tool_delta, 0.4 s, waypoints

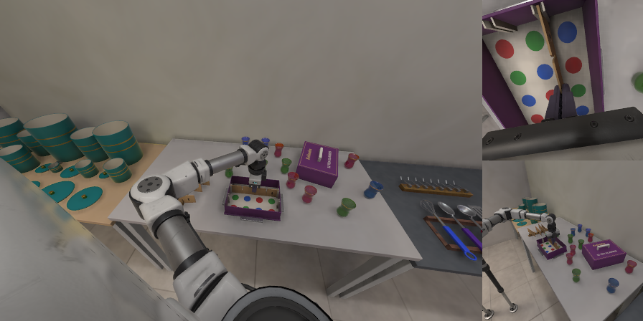R 61 584 476, 0 100 0, 13 0 99, 2. Base. Camera 630, 0 65 76, 100 0 0

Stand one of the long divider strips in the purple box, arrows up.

R500500501500500500519 B500500500
